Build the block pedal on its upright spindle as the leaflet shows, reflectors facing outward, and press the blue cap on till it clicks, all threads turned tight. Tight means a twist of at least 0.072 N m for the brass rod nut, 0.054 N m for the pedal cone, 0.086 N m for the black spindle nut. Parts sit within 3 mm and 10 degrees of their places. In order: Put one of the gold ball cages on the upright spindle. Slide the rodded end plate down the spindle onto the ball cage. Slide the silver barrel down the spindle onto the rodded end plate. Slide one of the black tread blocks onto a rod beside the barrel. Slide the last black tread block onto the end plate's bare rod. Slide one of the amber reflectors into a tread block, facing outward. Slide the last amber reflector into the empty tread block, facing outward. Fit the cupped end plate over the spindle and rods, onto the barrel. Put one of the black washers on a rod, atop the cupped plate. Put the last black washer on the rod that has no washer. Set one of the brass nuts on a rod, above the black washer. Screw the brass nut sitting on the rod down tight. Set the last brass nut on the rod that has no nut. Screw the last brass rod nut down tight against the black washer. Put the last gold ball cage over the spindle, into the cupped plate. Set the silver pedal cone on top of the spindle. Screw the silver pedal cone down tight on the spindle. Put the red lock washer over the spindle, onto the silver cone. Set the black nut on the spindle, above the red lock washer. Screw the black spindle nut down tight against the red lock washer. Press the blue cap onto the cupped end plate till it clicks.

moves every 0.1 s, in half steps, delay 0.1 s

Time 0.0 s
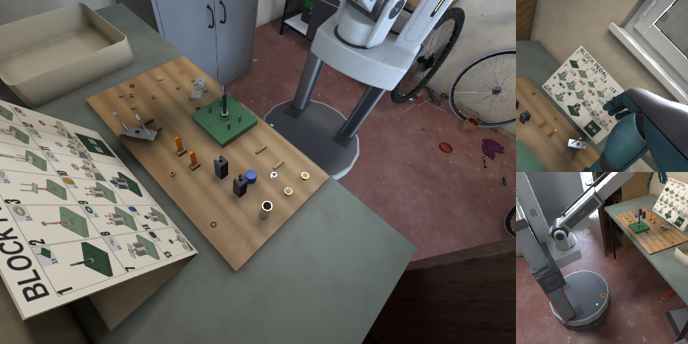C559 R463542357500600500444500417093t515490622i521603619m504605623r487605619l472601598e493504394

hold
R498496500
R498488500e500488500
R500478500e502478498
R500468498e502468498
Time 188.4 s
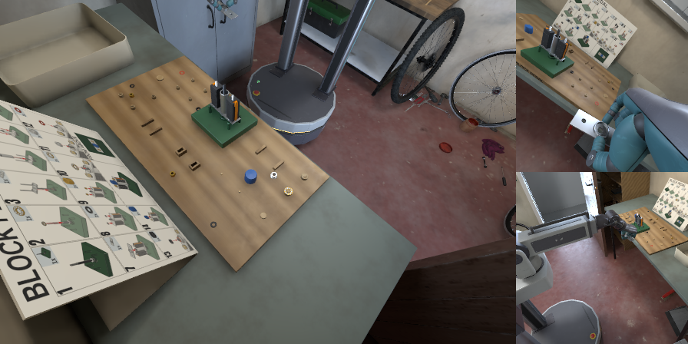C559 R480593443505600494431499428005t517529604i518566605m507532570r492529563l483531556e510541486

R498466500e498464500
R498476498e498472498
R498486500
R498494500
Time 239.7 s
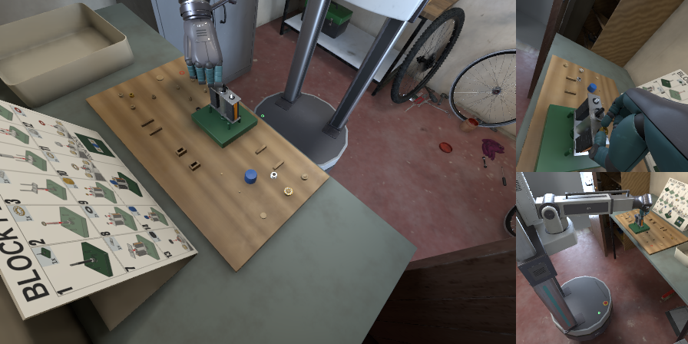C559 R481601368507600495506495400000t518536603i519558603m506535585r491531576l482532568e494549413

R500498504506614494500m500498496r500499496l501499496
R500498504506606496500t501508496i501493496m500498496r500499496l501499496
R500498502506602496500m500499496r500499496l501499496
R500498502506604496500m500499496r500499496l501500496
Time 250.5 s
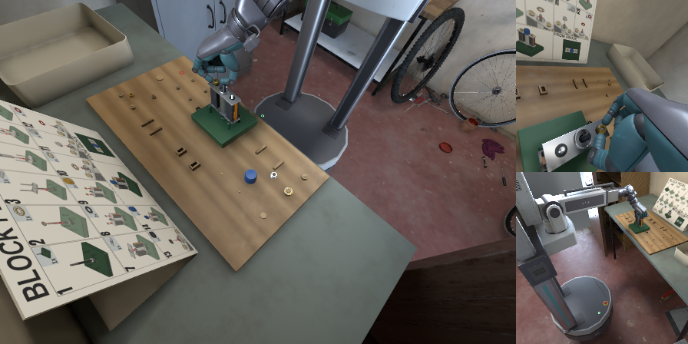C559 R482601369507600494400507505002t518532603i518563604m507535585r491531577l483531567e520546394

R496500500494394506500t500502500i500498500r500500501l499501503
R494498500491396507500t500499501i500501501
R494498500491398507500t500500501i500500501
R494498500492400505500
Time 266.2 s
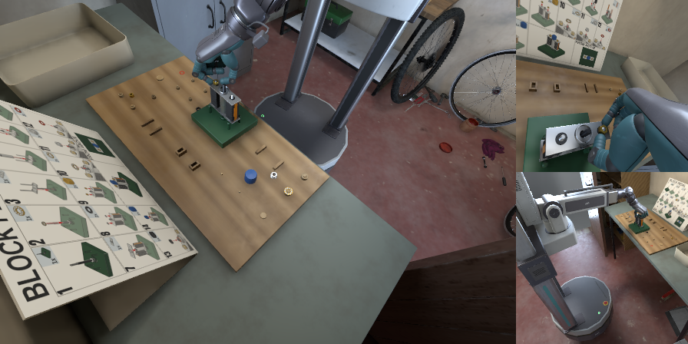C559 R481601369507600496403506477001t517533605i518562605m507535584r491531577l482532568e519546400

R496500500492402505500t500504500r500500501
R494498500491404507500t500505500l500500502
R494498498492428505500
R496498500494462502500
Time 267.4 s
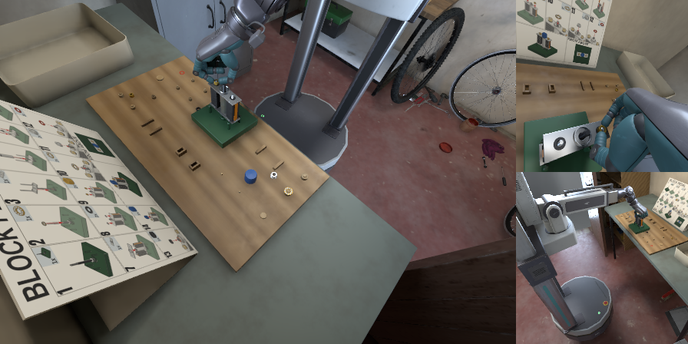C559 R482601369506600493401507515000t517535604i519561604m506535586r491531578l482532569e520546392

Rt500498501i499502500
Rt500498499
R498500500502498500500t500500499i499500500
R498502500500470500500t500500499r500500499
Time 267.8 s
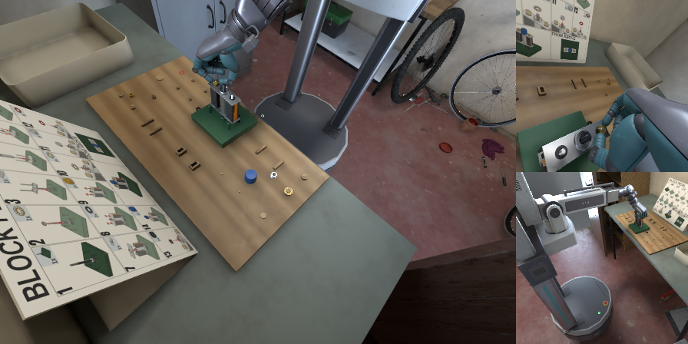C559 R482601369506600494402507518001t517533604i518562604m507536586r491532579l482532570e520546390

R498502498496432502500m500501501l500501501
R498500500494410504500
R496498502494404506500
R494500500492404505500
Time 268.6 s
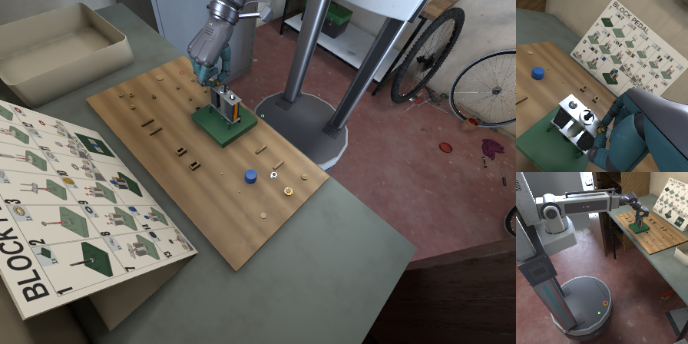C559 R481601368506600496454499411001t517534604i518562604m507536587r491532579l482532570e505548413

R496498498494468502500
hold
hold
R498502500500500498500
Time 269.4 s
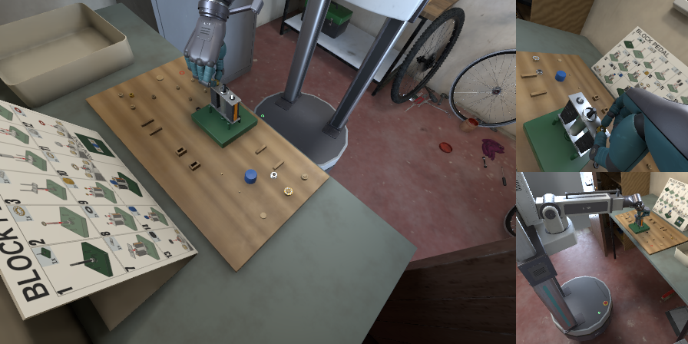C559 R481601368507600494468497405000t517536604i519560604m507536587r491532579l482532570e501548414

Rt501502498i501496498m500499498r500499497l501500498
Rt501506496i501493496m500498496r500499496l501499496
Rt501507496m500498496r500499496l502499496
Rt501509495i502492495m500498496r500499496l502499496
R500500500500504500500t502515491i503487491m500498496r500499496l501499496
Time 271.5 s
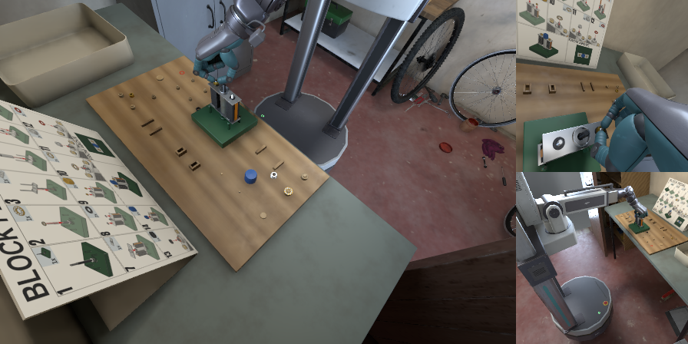C559 R481601369507600494401508511000t518537605i519557603m507533570r492529564l483531556e520546392

hold
hold
Rt503521482i503485490
Rt502517487i502488493r500500499
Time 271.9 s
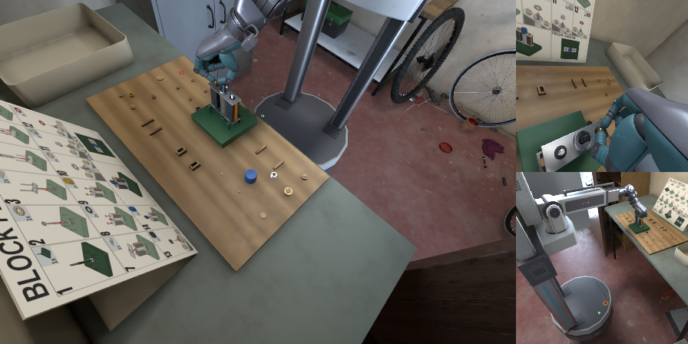C559 R481601369507600494402508518000t518537605i519557603m507533570r492529564l483531556e520546390

R500502498t501506496i501496498l500500501
Rt500499500i499500500r499500500l500500499
Ri499501500r499500500l501500500
Rt500498500r500500499l501500500
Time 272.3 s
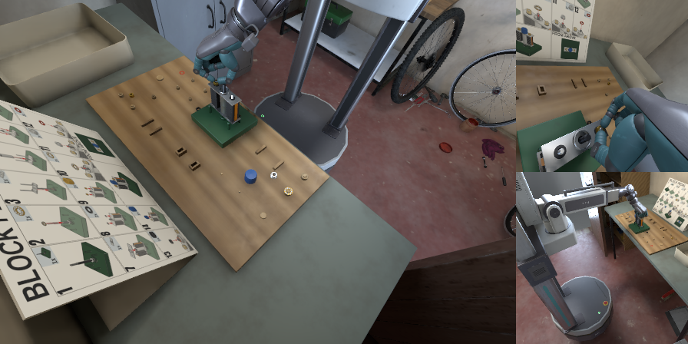C559 R482601369507600494402508518000t518537604i519557603m507533570r492529564l483531556e520545390

Rt500498500i500501500r501500500
Rt500496501i499503501
R498502500t500495501i499504501
Rt500497500i499504501
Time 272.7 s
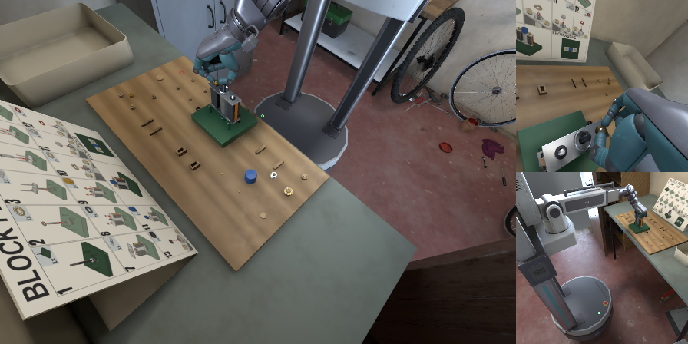C559 R482601369507600495402508518000t518533605i519560603m507533570r493529564l483531556e520546390

Rt500499500
Ri500501501m500502505r499500504l499500504
Rt500501500m500501510r499499506l499500505
Rt500501499m500500510r499501509l499500508
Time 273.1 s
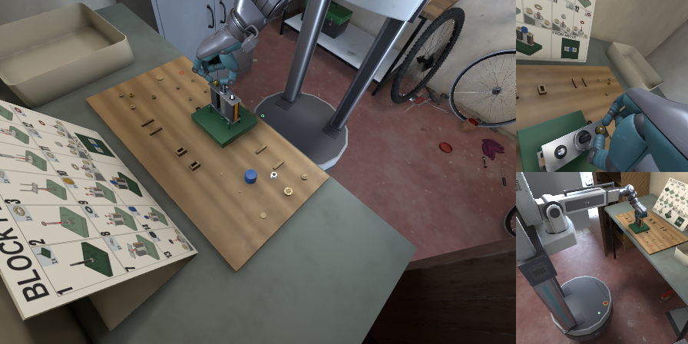C559 R482601369507600495402508518001t518532605i519563604m507534574r492529568l482531559e520546390

R498500500498476502500m499502509l500501510
R498502498494430506500r499503507l500501509
R498502500491398507500m500503505r500501503l500501502
R496498500491392507500m500501503r500501503l500501502
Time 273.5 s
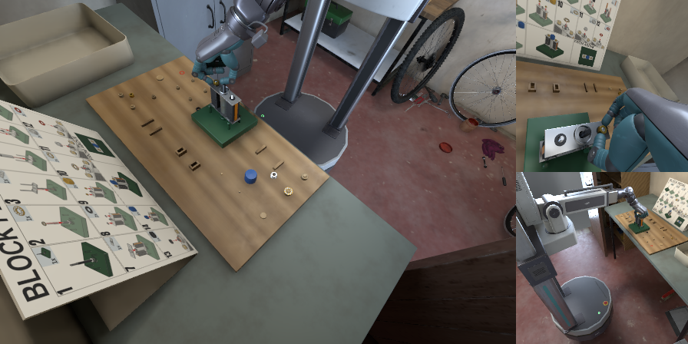C559 R482602369507600495403506476001t518533604i519563604m506535583r491531577l482532568e519547401

R494498500491396507500l500501502
R492498499491400507500m500500502l500500503
R494498500491400507500
R494500498492394505500
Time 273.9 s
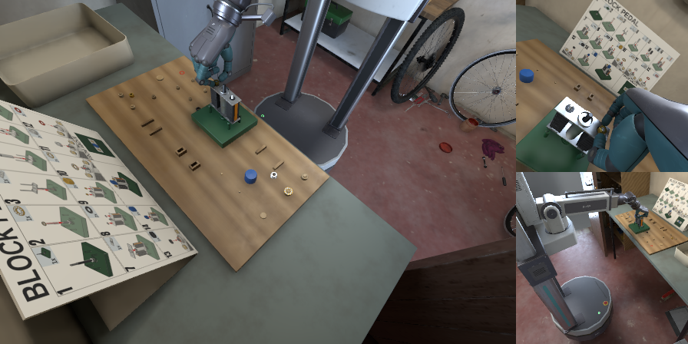C559 R481601368506600495445500417001t518533604i519563605m506536586r492531578l482532570e508548413

R494500496490386505500
R496498494490382505500
R496498494490384505500
R496500496494420504500
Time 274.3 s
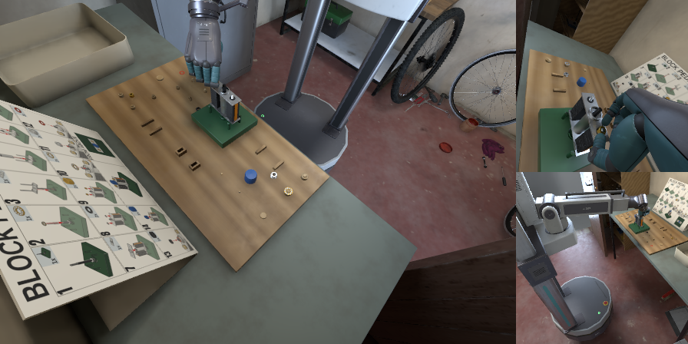C559 R481601368505600494524493403001t518533604i519563605m507536586r492531578l482532570e487549411

R496500498496464500500
hold
hold
R500500500502498498500t500501500i500499500
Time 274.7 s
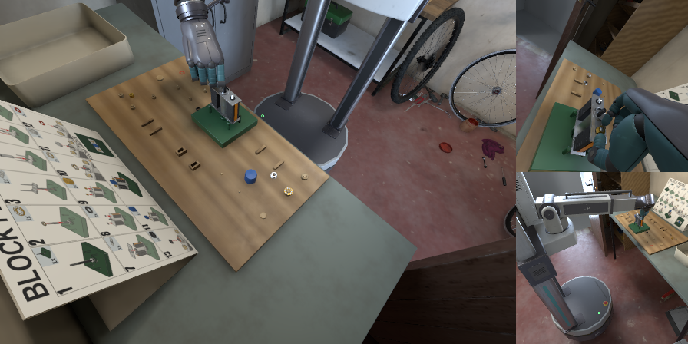C559 R481601367506600493539491408001t518533604i519563605m507536586r492531578l482532570e483550409

R498502502t500504500i500496499
R498502502502498500500t500505500i500495499
hold
Rt500499500i500499500
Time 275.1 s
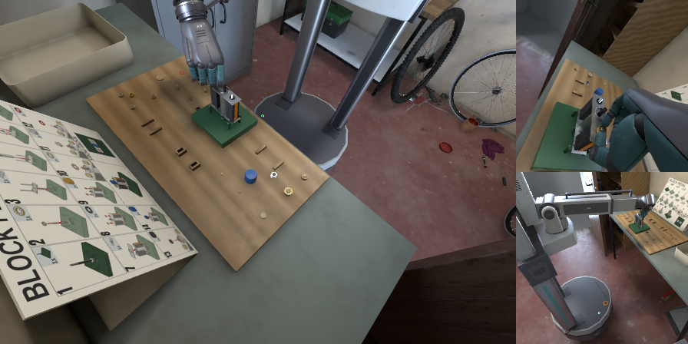C559 R481601368507600494540492409000t518536604i519560604m507536586r492531578l482532570e482550409

Rt500501498i500497498m500500499r500500498l501500499
Rt500505496i501494496m500498496r500499496l501499497
Rt501507496i502493496l502499496
Rt501509495i502492495m500498496r500499496l502499496
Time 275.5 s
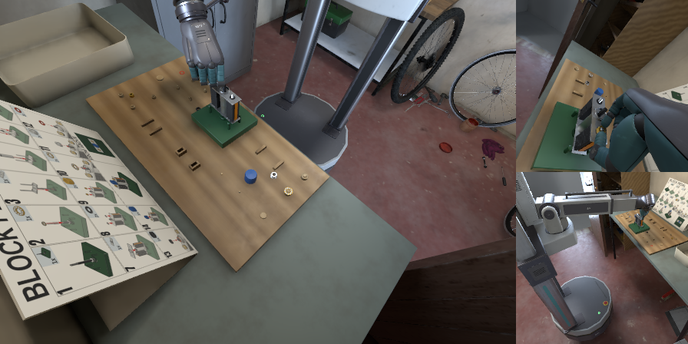C559 R481601368507600494540492409000t518536603i519558603m507534583r492530575l482531567e482550409

Rt502515491i503488492m500498496r500499496l502500496
Rm500499496r500499496l501499496
Rt502518489i502486492m500499496r500499496l501500497
Ri503486491m500499496r500499496l500500497
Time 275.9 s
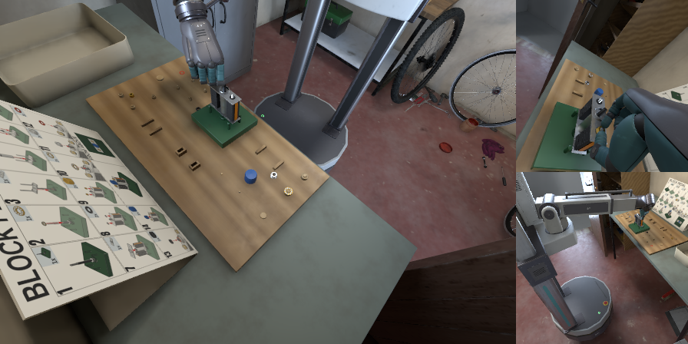C559 R480601368507600494540492409000t517537604i519557603m507533579r492529572l484530562e482549409

R500502498t503518487i503485490m500499496r500499496
Rt503519486m500499496r500499496l500500498
Ri503484489m500500497r500499496l500500498
hold
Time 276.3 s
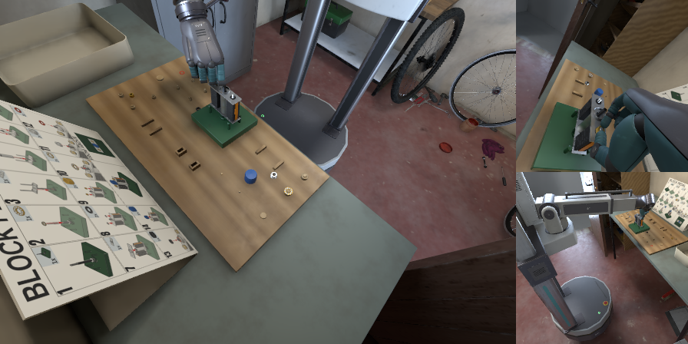C559 R481601368507600494540492409000t518537604i520557603m507532574r492528568l483530559e482549409

Rt503520485i503483488m500500497r500500497l501501498
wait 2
Rm500501498r500501497
R498504498500504500500
R498504498500508500500
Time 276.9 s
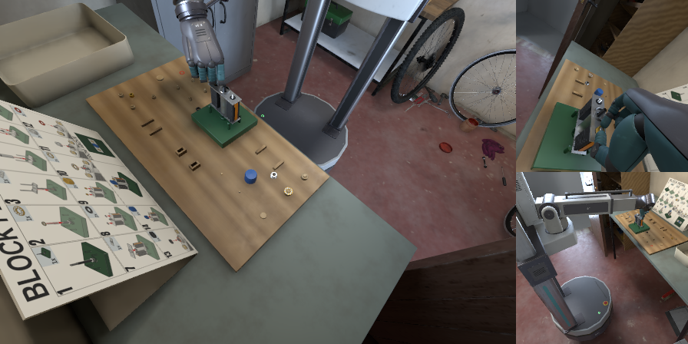C559 R481601368507600494540492409000t518537604i520557603m507532571r492529565l484531557e482549409

R500504498502512498500
R500502498502520498500
R500504500502532498500
R500504500502544498500
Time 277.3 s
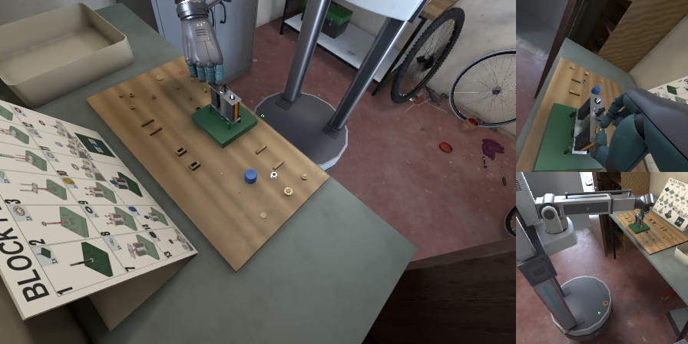C559 R480601368507600495529493405000t517537604i520557603m507533570r492529564l484531557e486549411

R500504500502552498500
R500504500504554498500t504521484i503484489
R500502500504554498500
R500502500502554498500
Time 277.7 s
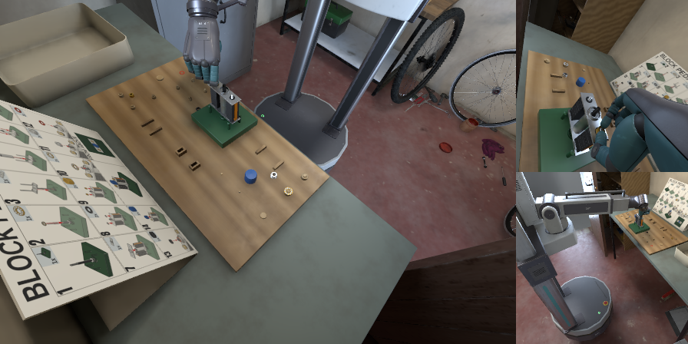C559 R480601368507600495493496400000t517537605i520557603m507533570r492529564l484531557e496548414

R500504500502552498500
R500502500504550498500
R500502500502538498500
R500502498502526500500
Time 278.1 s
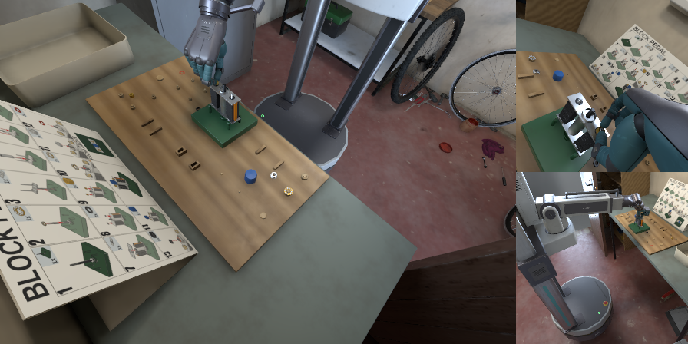C559 R480601368507600495458498409000t516537605i519557603m507533570r492529564l484531557e504548414

R500502500502520500500
R500502500502518498500
R500502498500518498500t505521483
R500502498500518500500
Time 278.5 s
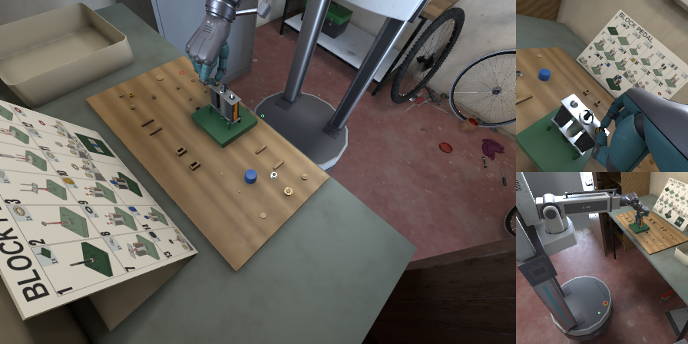C559 R481601369507600495445499416000t516537605i519557603m507533570r492529564l484531557e508547413

R498500500500494500500
hold
hold
hold
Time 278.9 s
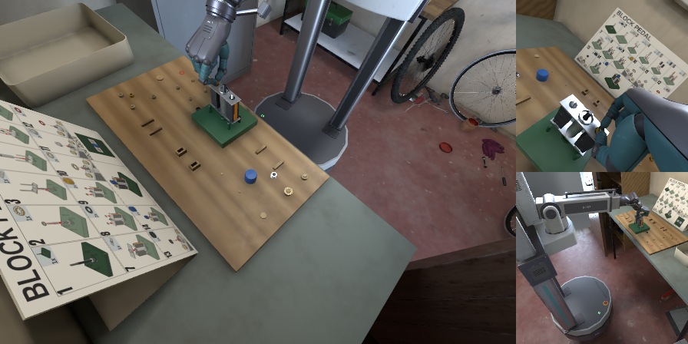C559 R481601369507600494446499416000t517538605i519557604m507533570r492529564l484531557e507547413

hold
Rt503514490i502490494
Rt500503498i500498499r500500499
R498500500t500499500i500501500r500500499
Rr499500500
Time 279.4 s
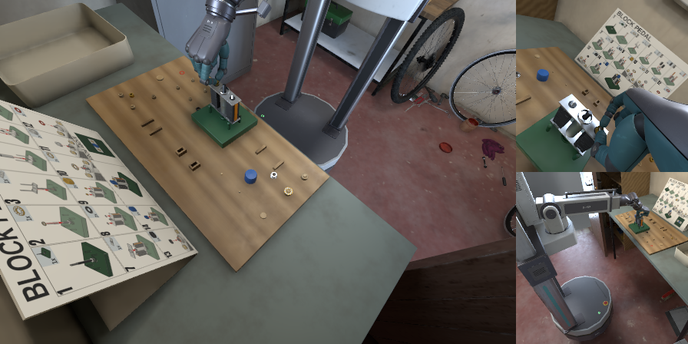C559 R481601369507600494446499416000t517537604i520558604m507533570r493529564l484531557e507547413

Rt500498500i499501500r499500500
Rt500498501i499502501r500500499
Rt500495501i499505501r500500499
Ri499505501
Rt500498500
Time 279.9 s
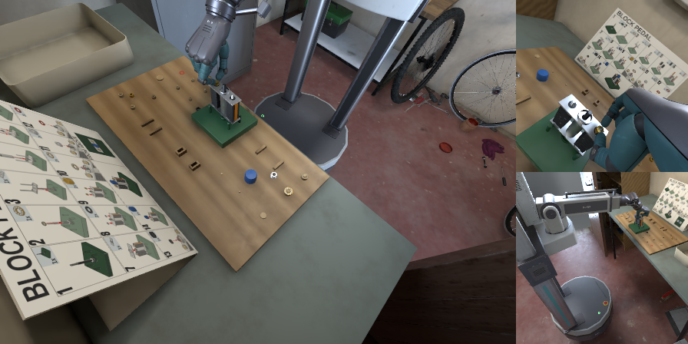C559 R480601369507600494446499416000t517533605i519562604m507533570r492529565l483531557e507547413

Rt500500499i500501500m500501507r500500503l499500502
R500498500t500499499i500501500m500502509l500499506
R496488500m500502509r499501509l499500507
R490478499500498500500m499502508l500501510
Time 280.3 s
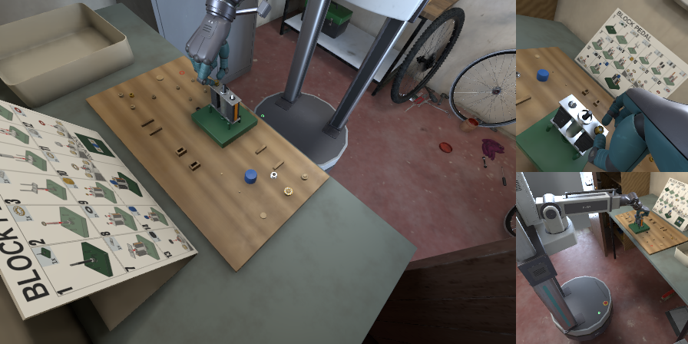C559 R480600369507600494446499416002t517532604i519564605m507534578r492529569l483531561e507546413

R474486504502494500500m500501503
R455502509502490502500m500501503r500501503l500501504
R435518512500486502500m500501503r500501503l500501502
R425526513500482502500l500501502
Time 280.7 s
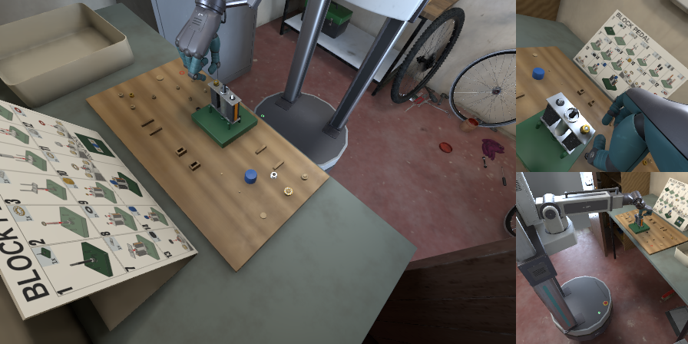C559 R472599370506600495452499412003t517531604i519564605m507536583r492530576l482532567e498546414

R413534516502478502500l500500503
R407536518502474504500m500501502r500501501l500500502
R403538518502470504500
R401540520502468506500m500500502l500500501
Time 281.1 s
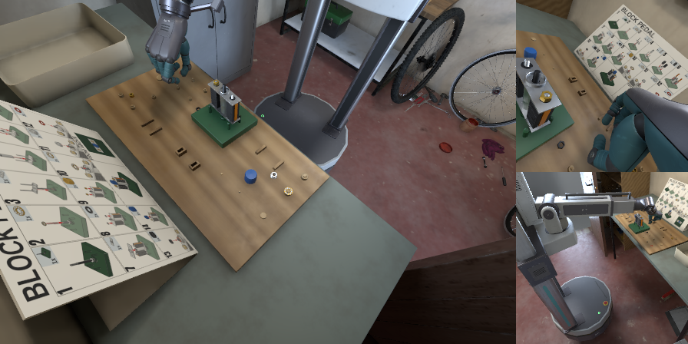C559 R453607374505600497470499405004t517531604i519564605m506536585r492531578l482532570e476553416

R399540519500470506500
R401540520500470504500
R405538518502472504500
R409538516502474504500
